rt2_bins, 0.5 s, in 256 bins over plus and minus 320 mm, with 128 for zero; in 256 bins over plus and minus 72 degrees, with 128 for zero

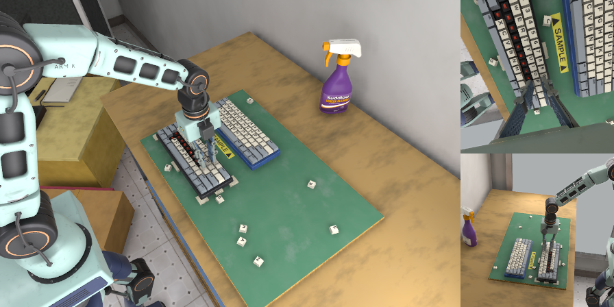R 458 39 1036, 0 0 -100, 100 -1 0, 22. Base. Camera 243 -511 1754, 30 56 -77, 83 -55 -8

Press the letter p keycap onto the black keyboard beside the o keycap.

0 128 131 129 136 127 128 255 128 128 128
